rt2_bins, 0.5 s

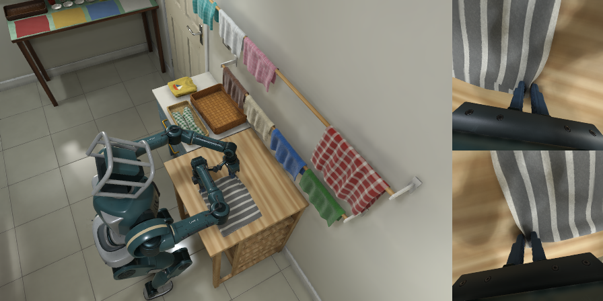R 398 34 15, 0 -16 -99, 0 -99 16, 15. L 582 35 15, 1 -16 -99, 1 99 -16, 15. Base. Camera 70 -724 1510, 31 50 -81, 88 -48 3

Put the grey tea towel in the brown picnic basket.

0 128 124 128 126 128 128 244 129 124 128 127 128 128 248 128 128 128
